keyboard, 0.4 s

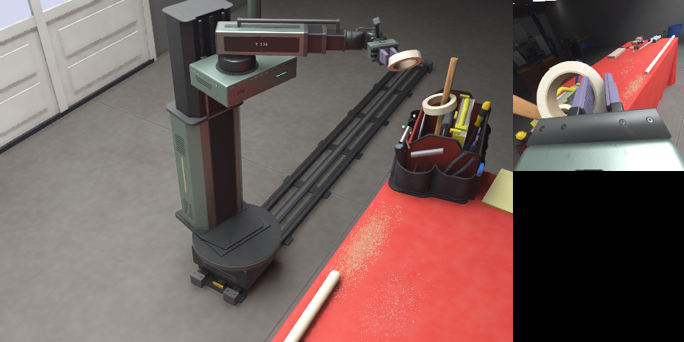R 437 852 1663, 15 -11 -98, -98 7 -16, 21. Base. Camera 1233, -1 62 78, 100 1 0

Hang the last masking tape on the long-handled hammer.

> d1 r1 w15 x21
